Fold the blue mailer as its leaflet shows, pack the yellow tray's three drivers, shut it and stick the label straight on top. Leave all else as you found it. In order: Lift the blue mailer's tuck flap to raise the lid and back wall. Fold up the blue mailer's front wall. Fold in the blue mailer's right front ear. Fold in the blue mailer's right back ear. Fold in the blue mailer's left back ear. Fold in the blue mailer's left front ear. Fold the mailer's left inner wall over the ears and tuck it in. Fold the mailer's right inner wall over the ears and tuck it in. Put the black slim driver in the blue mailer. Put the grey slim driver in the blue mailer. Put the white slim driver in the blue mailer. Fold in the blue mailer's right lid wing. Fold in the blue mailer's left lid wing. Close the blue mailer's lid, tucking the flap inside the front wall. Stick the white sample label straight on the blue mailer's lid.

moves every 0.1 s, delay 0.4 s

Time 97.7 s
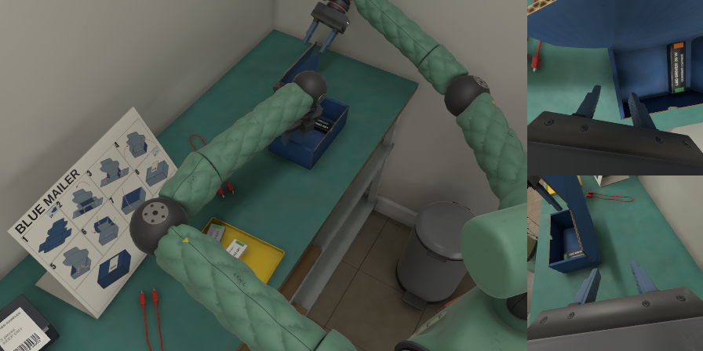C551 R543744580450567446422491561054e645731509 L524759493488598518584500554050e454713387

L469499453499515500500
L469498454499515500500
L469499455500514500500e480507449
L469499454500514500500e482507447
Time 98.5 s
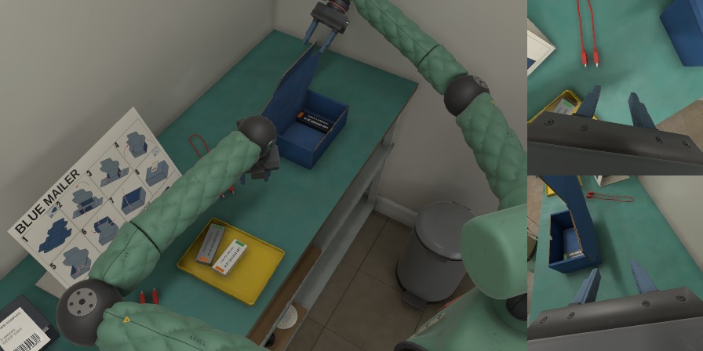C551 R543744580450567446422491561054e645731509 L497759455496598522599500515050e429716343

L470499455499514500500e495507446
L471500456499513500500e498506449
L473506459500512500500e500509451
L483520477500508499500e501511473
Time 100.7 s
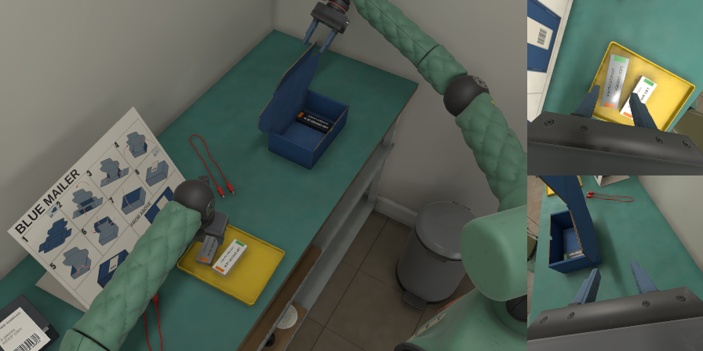C551 R543744580450568446422491561054e644731509 L472770419506598520596500472053e422723291

L501519504501500501500
L502517503
L501511501
L499502500500500500497
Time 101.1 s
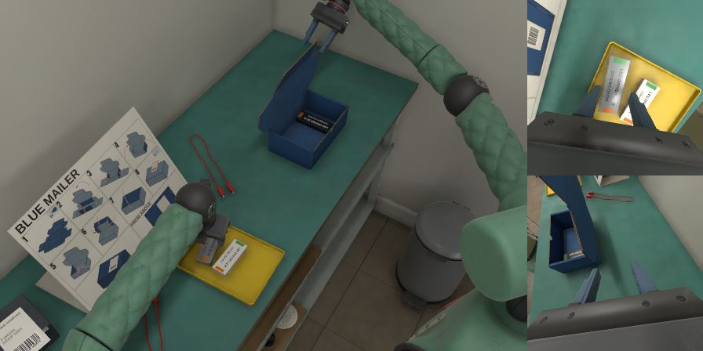C551 R543744580450568446422491561054e644731509 L472775420506598520596500472050e422726292

hold
hold
L501499500500500500460
L501499500500500500460
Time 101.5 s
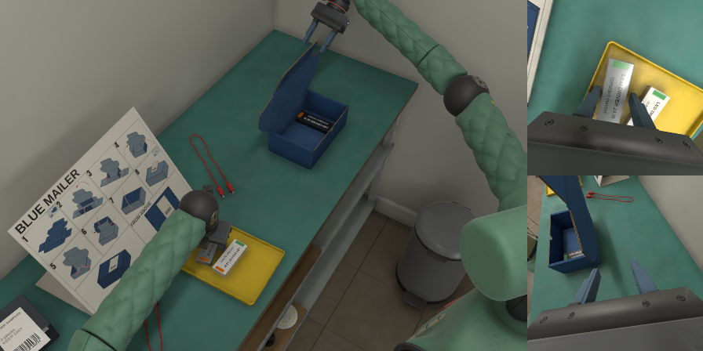C551 R543744580450568446422491561054e644731509 L472782422505598520596501472050e422729294

L500499499500500500490
L500499499500501500490
L500499499500500500490
hold
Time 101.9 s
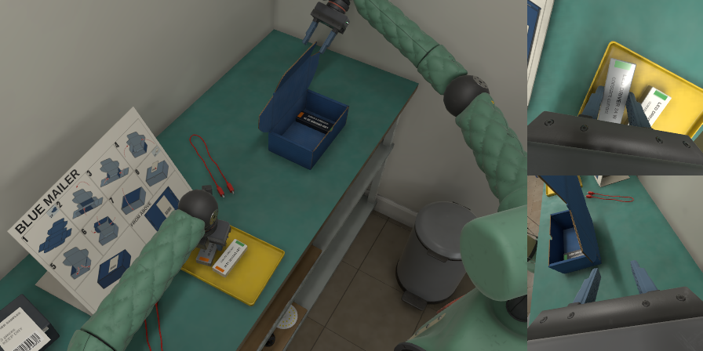C551 R543744580450568446422491561054e644731509 L472782422505598520596501472039e422729294

L501499499500500500500
hold
hold
hold
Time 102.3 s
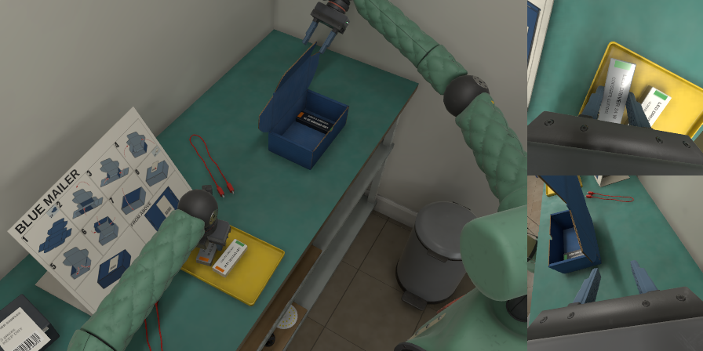C551 R543744580450568446422491561054e644731509 L472782422505598520596500472039e422729294

hold
L500477497
L500456496e499483502
L502449499500498500500e499480507
L506457505500496500500e499484516
L514470517500493500500
L521482528500489500500
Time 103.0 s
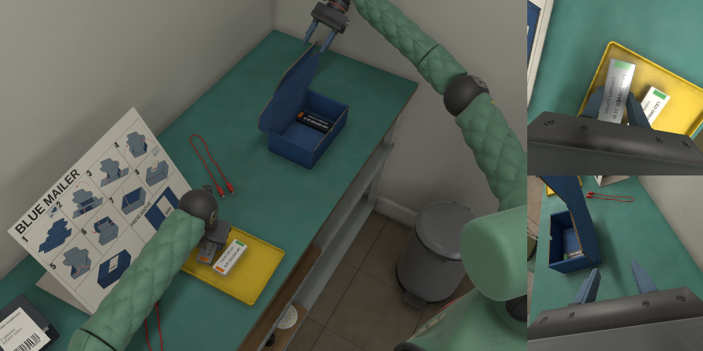C551 R543744580450568446422491561054e644731509 L472779422505598520596500472039e422728293

L527490537500485500500
L530495541500484500500e505495560
L531497541500484500500
L531496541501483500500
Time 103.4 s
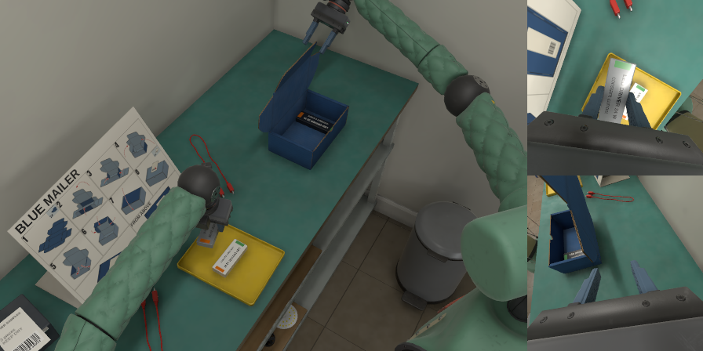C551 R543744580450568446422491561054e644731509 L475762425504598521597500477039e422720298

L532496542501483500500
L531497540501484500500
L530497540501484500500e520497559
L530497541501483500500e523496559
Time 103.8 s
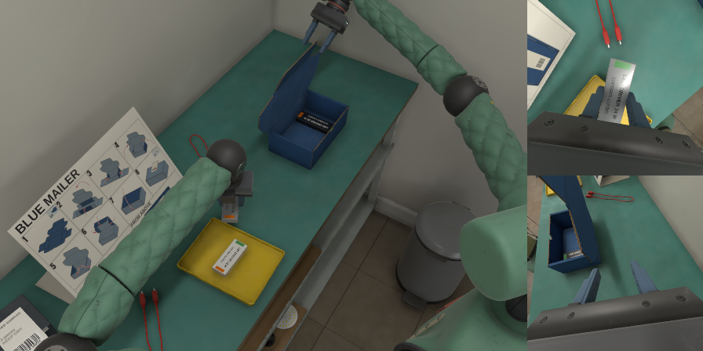C551 R543744580450568446422491561054e644731509 L487760441500598520600500500039e424717321

L531497542500483500500e525497558
L530498540500483500500e527499555
L531496541501483500500
L531496541501483500500
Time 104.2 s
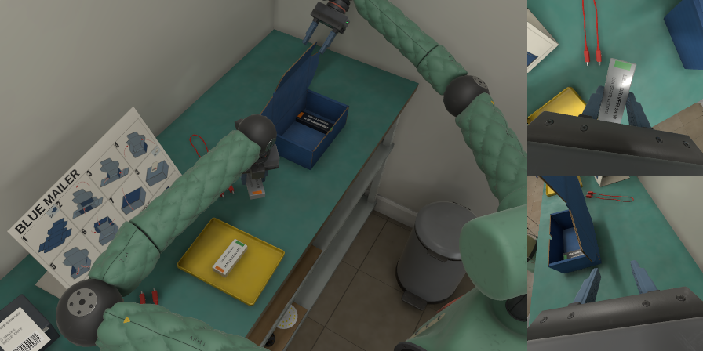C551 R543744580450567446422491561054e645731509 L500759459495598520597500525039e430716346

L530496540501484500500
L531497541501484500500e537500550
L530497540501484501500e538498546
L531496540501483500500e543499548
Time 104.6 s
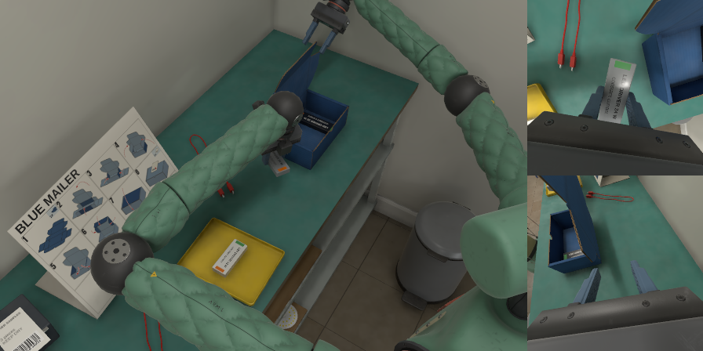C551 R543744580450567446422491561054e645731509 L513758478490598518588501548039e441713369

L531497540500483500500e543502543
L529497541501485500500e546502543
L523502542501489500500e545506539
L516506541501492500500e542509534
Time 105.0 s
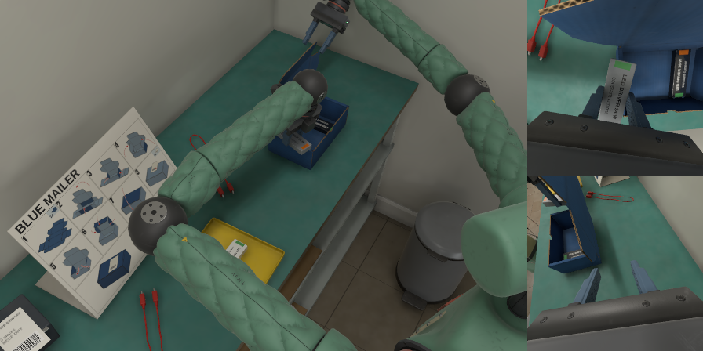C551 R543744580450567446422491561054e645731509 L525758494486598515575501566039e456711389

L507505525e527509521
Le512505509
hold
hold
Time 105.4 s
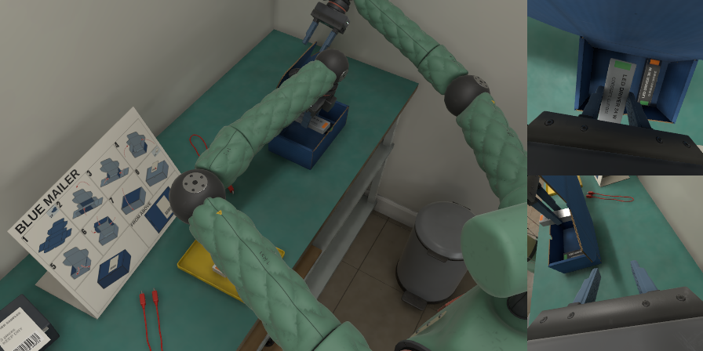C551 R543744580450567446422491561054e645731509 L539758514482598511556501583039e474710405

L500498499
hold
L500499499
hold
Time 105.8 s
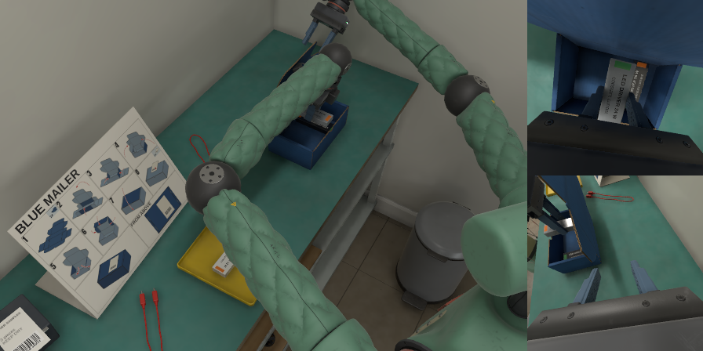C551 R543744580450567446422491561054e645731509 L541760521482598511554500584039e479711409

hold
hold
hold
hold
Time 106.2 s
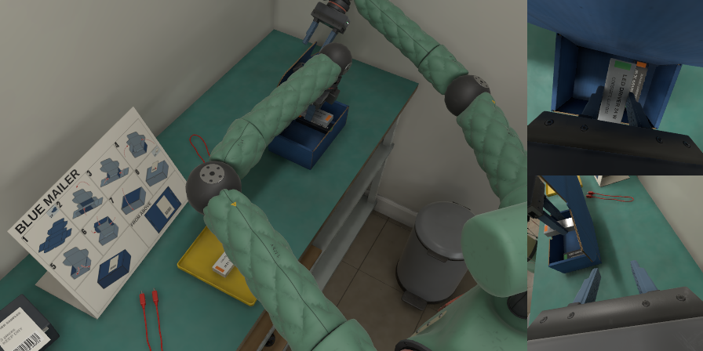C551 R543744580450567446422491561054e645731509 L541760521482598511554500584039e480711409

hold
L500498498
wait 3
L497507500
L496517500
L495527501
L496531501
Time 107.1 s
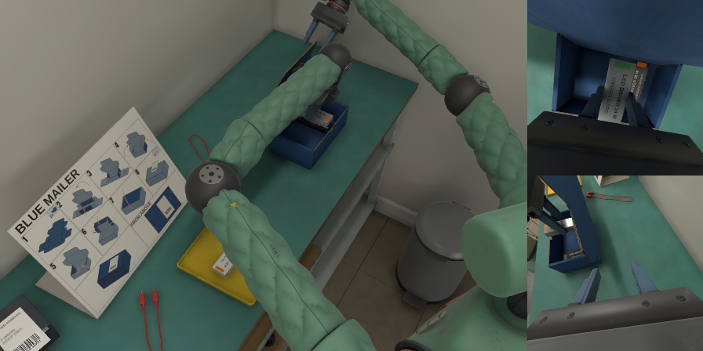C551 R543744580450567446422491561054e645731509 L540760521482598511554500584039e479711409

L497534500
L498532500e506522505
L499524500e506517504
L499515499500499499512e505514503
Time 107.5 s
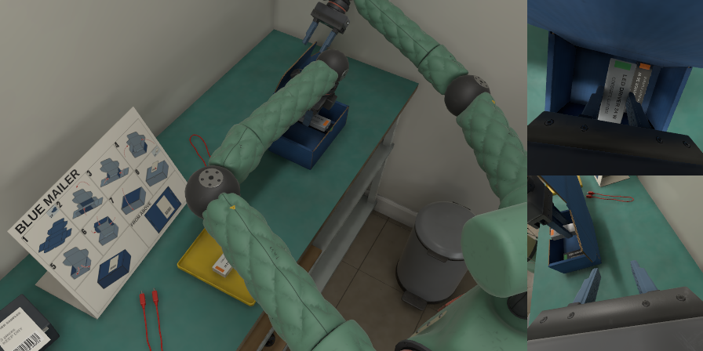C551 R543744580450567446422491561054e645731509 L539766521482598511554500584039e479715409

L500505498
L500502498500500500500
hold
hold
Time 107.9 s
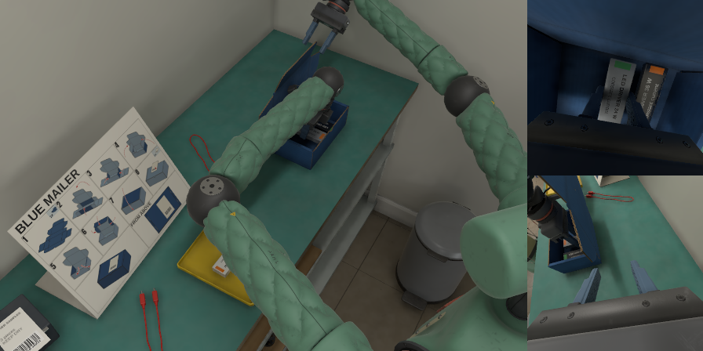C551 R543744580450567446422491561054e645731509 L538781522482598511554501584039e479722409

hold
L504476496
L508454493
L508444490501501500500
